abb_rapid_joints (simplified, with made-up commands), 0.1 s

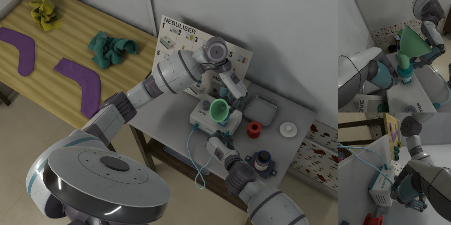R joints 82 44 -92 125 10 -26 -7, 573 93 894, 75 31 -59, -29 95 14, 0, tips 20 43 153, 24 72 155, 9 56 78. L joints 60 31 -24 92 84 -98 -34, 661 162 915, -33 -10 -94, -24 97 -1, 0, tips 21 -48 153, 26 -65 155, 9 -54 86. Torso joints 478. Base. Camera 102 -289 2220, 26 41 -88, 74 -66 -9
T_ROB_R: MoveAbsJ [81.8,43.6,-92.1,125.3,9.8,-26.4,-6.7], v10, fine, tool0;
T_ROB_R: g_MoveTo 0.3;
T_ROB_R: Set_thumb [19.8,43.4,153.0];
T_ROB_R: Set_index [24.1,71.9,154.8];
T_ROB_R: Set_middle [9.0,56.2,78.2];
T_ROB_L: MoveAbsJ [59.5,31.1,-24.4,91.7,83.8,-98.3,-33.9], v10, fine, tool0;
T_ROB_L: g_MoveTo 0.0;
T_ROB_L: Set_thumb [20.6,-48.5,152.6];
T_ROB_L: Set_index [25.8,-64.9,154.9];
T_ROB_L: Set_middle [9.1,-54.3,85.6];
Set_torso [478.3];
Set_base [0.0,0.0,0.0];

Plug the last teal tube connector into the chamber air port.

T_ROB_R: MoveAbsJ [83.1,38.7,-93.0,124.8,10.7,-32.6,-7.6], v300, fine, tool0;
T_ROB_R: g_MoveTo 0.0;
T_ROB_R: Set_thumb [24.3,63.9,146.0];
T_ROB_R: Set_index [27.6,50.8,146.8];
T_ROB_R: Set_middle [9.0,56.1,77.6];
T_ROB_L: MoveAbsJ [59.5,31.1,-24.4,92.0,83.8,-98.3,-33.7], v30, fine, tool0;
T_ROB_L: Set_thumb [21.3,-50.7,151.9];
T_ROB_L: Set_index [26.2,-62.8,155.0];
T_ROB_L: Set_middle [9.1,-54.3,85.5];
Set_base [0.1,0.1,0.0];
